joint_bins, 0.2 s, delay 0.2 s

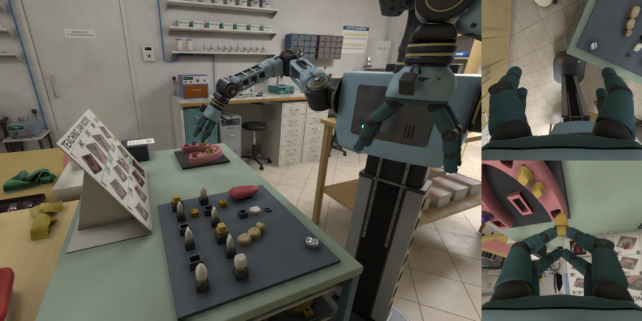R joints 56 132 -74 117 -89 41 118, 316 -617 135, 45 -28 -85, 54 84 1, 9, tips 18 -13 131, 19 13 131, -19 6 128, -19 -7 128. L joints 98 33 -66 106 -74 115 -13, 398 106 280, 0 0 -100, 0 -100 0, 112, tips 19 66 131, 19 -66 131, -19 -66 131, -19 66 131. Torso joints 710. Base. Camera 868 197 418, -64 -67 -37, -72 69 0

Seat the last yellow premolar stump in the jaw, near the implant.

133 128 118 106 142 126 109 0 128 128 128 128 128 128 128 128 128 128 128 128 128 128 128 128 128 128 128 255 128 128 128 128 128 128 128 128 128 128 128 128 128 128 128 128
